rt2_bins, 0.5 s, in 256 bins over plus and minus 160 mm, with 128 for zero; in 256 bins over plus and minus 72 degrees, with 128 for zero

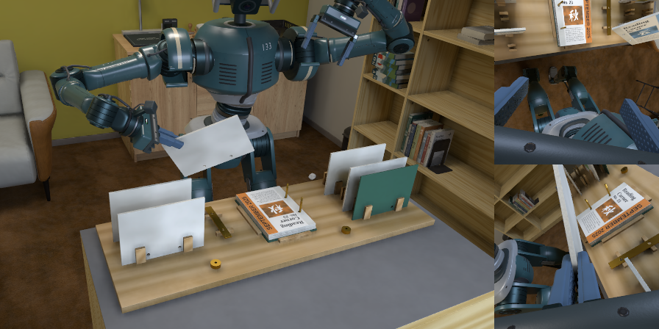R 392 -274 1077, -11 86 -50, 94 -8 -34, 5. L 293 166 1268, 11 -41 -90, -21 -90 38, 110. Base. Camera 1456 -485 1609, -82 31 -48, 32 94 6

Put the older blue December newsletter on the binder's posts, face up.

0 127 169 126 141 155 111 254 128 128 128 128 128 128 0 128 128 128
